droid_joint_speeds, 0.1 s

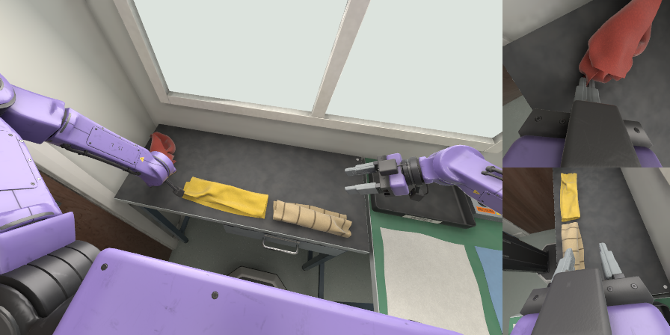R joints 106 76 58 113 -25 -60 -63, 444 -200 968, 2 76 -65, 100 -2 0, 49. L joints 128 43 1 123 -121 -54 160, 417 412 819, 31 40 -86, 78 -62 0, 3. Torso joints 777. Base. Head 12 58. Camera 117 14 1478, 52 11 -85, 21 -98 0

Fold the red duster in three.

[0.00, -0.01, 0.00, 0.00, 0.00, 0.00, 0.01, 0.48, -0.01, 0.00, 0.00, -0.01, 0.00, 0.01, -0.01, 1.00, 0.000, 0.000, 0.000, 0.00, 0.00, 0.00]
